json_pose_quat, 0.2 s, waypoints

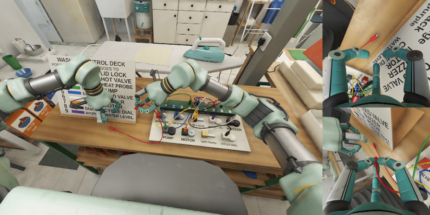R 442 141 980, -6 71 -70, -1 -70 -71, 8, tips 0 -11 146, 9 5 146, -11 6 146. L 418 290 923, 0 0 -100, 40 91 0, 34, tips 0 25 133, 22 -13 132, -21 -12 133. Base. Camera 102 11 1406, 62 7 -78, 12 -99 0
{"right": {"position": [0.442, 0.141, 0.980], "rotation": [0.387, -0.922, -0.010, 0.030], "gripper": 0.008, "thumb": [0.000, -0.011, 0.146], "index": [0.009, 0.005, 0.146], "middle": [-0.011, 0.006, 0.146]}, "left": {"position": [0.418, 0.290, 0.923], "rotation": [0.001, -0.207, -0.978, 0.002], "gripper": 0.034, "thumb": [0.000, 0.025, 0.133], "index": [0.022, -0.013, 0.132], "middle": [-0.021, -0.012, 0.133]}, "base": [0.000, 0.000, 0.000]}

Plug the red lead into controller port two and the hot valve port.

{"right": {"position": [0.443, 0.142, 0.980], "gripper": 0.006, "thumb": [0.000, 0.007, 0.136], "index": [-0.013, -0.007, 0.131], "middle": [0.010, -0.007, 0.131]}, "left": {"position": [0.419, 0.290, 0.911], "rotation": [0.003, -0.155, -0.988, -0.001], "thumb": [0.000, 0.024, 0.133], "middle": [-0.021, -0.012, 0.132]}}
